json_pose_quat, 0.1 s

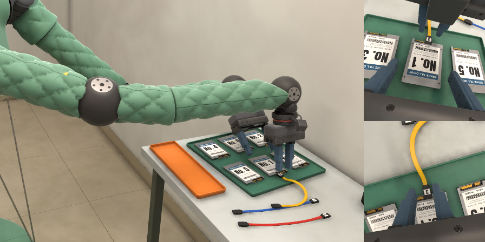R 1068 48 43, 18 -18 -97, -69 -72 0, 26. L 995 118 44, 57 -55 -61, -69 -72 0, 82. Camera 1023 -1119 671, -20 88 -42, 96 26 10
{"right": {"position": [1.068, 0.048, 0.043], "rotation": [0.051, 0.919, -0.371, 0.121], "gripper": 0.026}, "left": {"position": [0.995, 0.118, 0.044], "rotation": [0.163, 0.833, -0.335, 0.409], "gripper": 0.082}}

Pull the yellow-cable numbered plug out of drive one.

{"right": {"position": [1.066, 0.046, 0.030], "rotation": [0.047, 0.921, -0.367, 0.122]}, "left": {"position": [0.994, 0.116, 0.031]}}
